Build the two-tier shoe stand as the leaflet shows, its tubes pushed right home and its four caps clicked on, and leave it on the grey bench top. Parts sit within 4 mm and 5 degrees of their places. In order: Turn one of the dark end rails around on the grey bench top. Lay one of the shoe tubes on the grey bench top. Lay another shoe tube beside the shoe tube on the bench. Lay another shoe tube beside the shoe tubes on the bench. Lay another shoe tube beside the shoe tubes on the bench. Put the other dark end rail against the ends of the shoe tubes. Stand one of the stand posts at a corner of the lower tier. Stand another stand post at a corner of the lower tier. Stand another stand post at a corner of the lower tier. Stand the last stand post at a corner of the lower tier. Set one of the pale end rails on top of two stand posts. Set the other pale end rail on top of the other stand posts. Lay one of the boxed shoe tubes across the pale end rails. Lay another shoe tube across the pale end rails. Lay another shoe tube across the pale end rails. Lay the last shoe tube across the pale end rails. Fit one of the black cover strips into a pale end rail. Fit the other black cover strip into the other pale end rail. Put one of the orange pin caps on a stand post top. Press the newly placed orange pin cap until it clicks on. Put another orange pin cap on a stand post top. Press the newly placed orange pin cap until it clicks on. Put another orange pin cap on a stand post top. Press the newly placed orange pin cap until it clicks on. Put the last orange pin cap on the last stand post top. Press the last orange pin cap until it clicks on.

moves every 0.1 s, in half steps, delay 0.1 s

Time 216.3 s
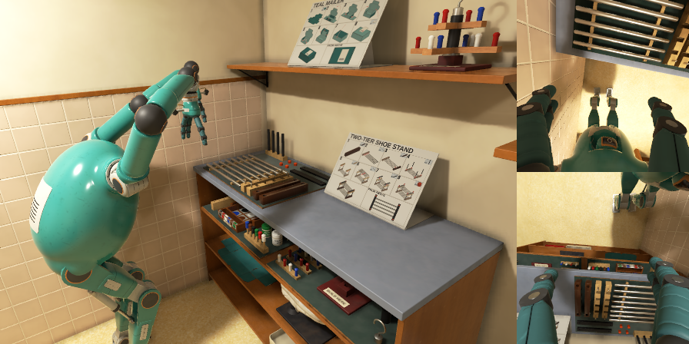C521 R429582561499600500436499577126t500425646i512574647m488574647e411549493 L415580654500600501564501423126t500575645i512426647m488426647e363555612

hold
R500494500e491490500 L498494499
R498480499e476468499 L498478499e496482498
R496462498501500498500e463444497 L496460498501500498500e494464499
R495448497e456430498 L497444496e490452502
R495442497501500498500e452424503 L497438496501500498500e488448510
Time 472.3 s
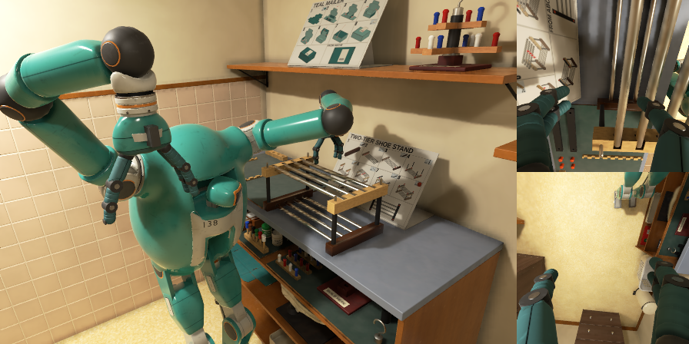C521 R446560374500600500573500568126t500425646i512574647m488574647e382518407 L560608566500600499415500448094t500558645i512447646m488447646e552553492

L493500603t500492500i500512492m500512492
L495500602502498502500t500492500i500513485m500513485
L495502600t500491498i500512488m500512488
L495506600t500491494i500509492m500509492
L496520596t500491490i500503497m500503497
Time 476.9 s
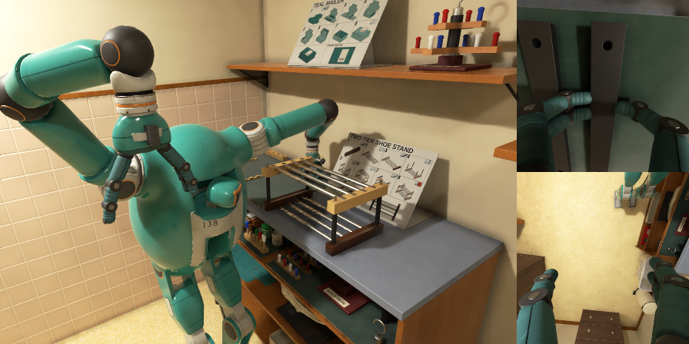C521 R446559374500600500573500568126t500425646i512574647m488574647e381518408 L555659630500600500415500448026t500523629i512479630m488479630e558561566

L498474500
L500482500
hold
hold
hold
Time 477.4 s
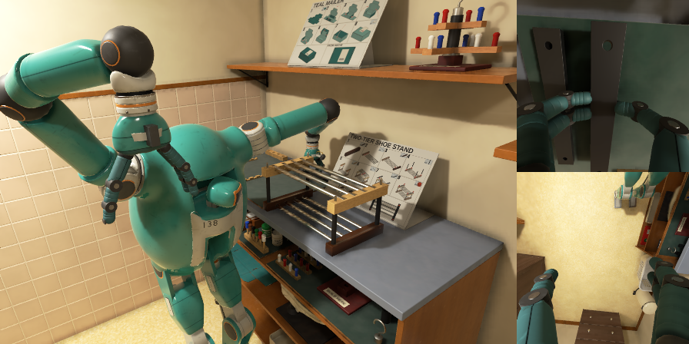C521 R445559374500600500573500568126t500425646i512574647m488574647e381518408 L556654630500600500415500448026t500523629i512479630m488479630e559560564

L498480488500504502500
L499458472500510500500
L502434455500514500500
L503420445500518500500
L502412441500520500500
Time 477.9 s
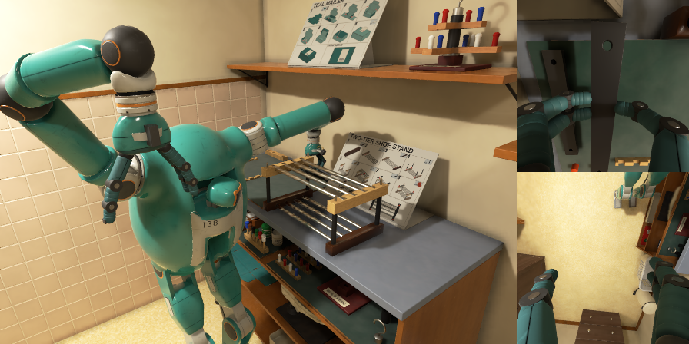C521 R446559374500600500573500568126t500425646i512574647m488574647e381518408 L556644623499600500411500455026t500523629i512479630m488479630e562558556

L500410441500520500500
L500410441500520500500
L502412439500520500500
L501414435500520500500e490466429
L501418433498522500500
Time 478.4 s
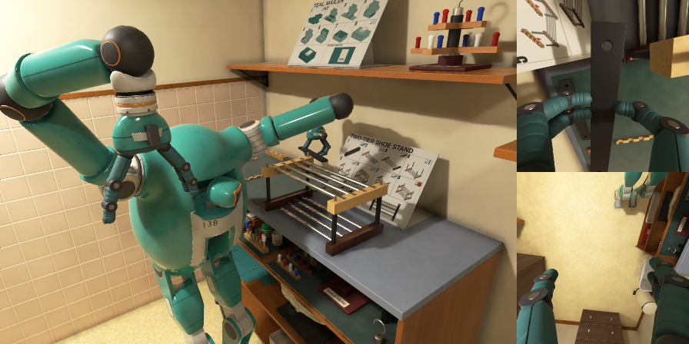C521 R446559374500600500573500568126t500425646i512574647m488574647e381518408 L556620607500600501404500472026t500523629i512479630m488479630e563551534

L501430425498524500500
L501444415500528500500
L504462406500532500500
L503478400500534500500
L502490396500536500500
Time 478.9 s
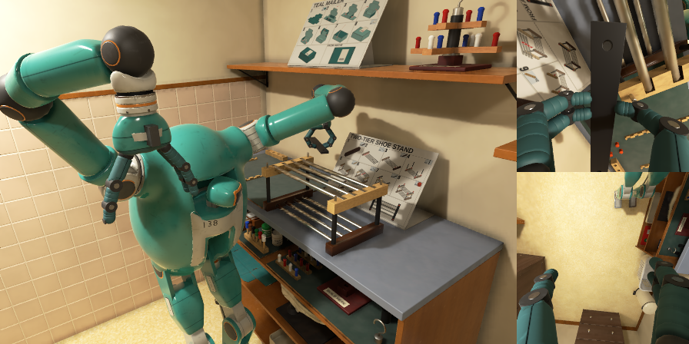C521 R446559374500600500573500568126t500425646i512574647m488574647e381518408 L557605584501600501400501498026t500523629i512479630m488479630e558544511

L502496392500536500500m500512495
L502500392500536500500
L502500392498536502500e433504406
L502500394498536502500e426504411
L502498394500536500500e419510417
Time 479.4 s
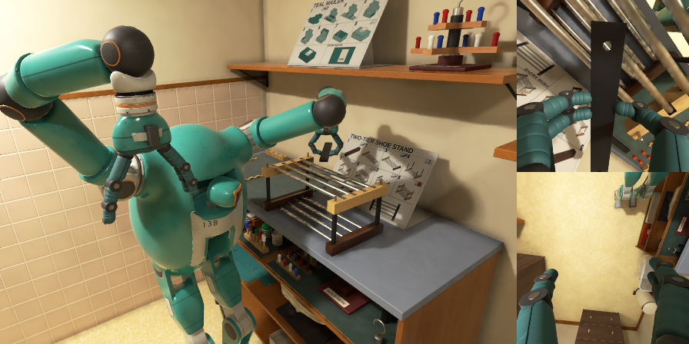C521 R446559374500600500573500568126t500425646i512574647m488574647e381518408 L557604555501600501405500531026t500523629i512479630m488479630e543546484

L504502392500536500500e415518421
L504502392500536498500
L502504394500534500500
L502504394500534500500
L504508392500536500500
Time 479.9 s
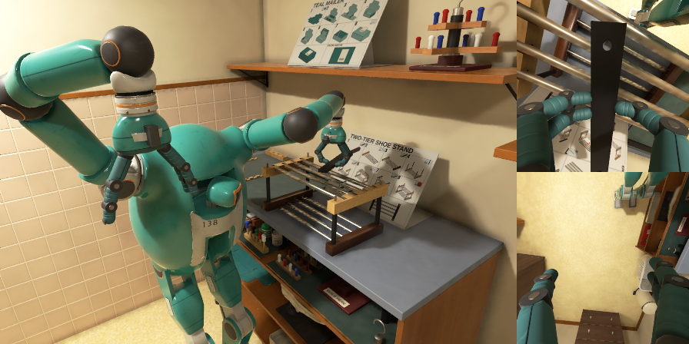C521 R445559374500600500573500568126t500425646i512574647m488574647e381518408 L558605527501600502420500560026t500523629i512479630m488479630e520551463

L504510394500536500500e419526465
L502512396500534500500e427522474
L501512402498532498500
L501510423498526500500
L503504447500518500500
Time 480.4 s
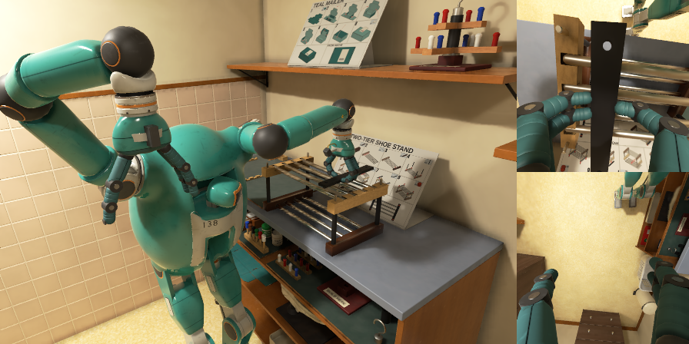C521 R445559374500600500573500568126t500425646i512574647m488574647e382518408 L559608499502600502443500582026t500523629i512479630m488479630e499559454

L501502471500510500500
hold
hold
L500500502
hold
